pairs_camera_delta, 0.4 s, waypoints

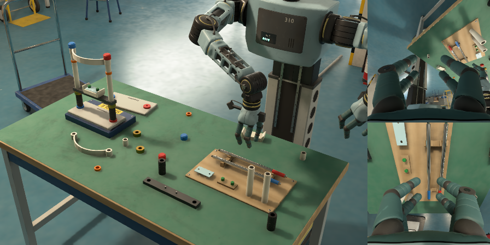R 226 60 1590, 0 85 53, 58 -43 69, 30, tips 19 -23 132, 19 23 131, -19 23 131, -19 -23 131. L 524 20 1393, -9 58 81, -97 12 -20, 44, tips 19 30 131, 19 -30 131, -19 -30 131, -19 30 131. Base. Camera 1787, 0 -85 -52

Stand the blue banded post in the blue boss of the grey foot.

R: position x=-1 y=+67 z=+43 rotation rx=-0.3 ry=+0.3 rz=-0.4 grip=-1 thumb thumb_x=+0 thumb_y=+0 thumb_z=+0 index index_x=+0 index_y=+0 index_z=+0 middle middle_x=+0 middle_y=+0 middle_z=+0 ring ring_x=+0 ring_y=+0 ring_z=+0 | L: position x=+0 y=+0 z=+0 grip=+1 thumb thumb_x=+0 thumb_y=+0 thumb_z=+0 index index_x=+0 index_y=-1 index_z=+0 middle middle_x=+0 middle_y=-1 middle_z=+0 ring ring_x=+0 ring_y=+1 ring_z=+0
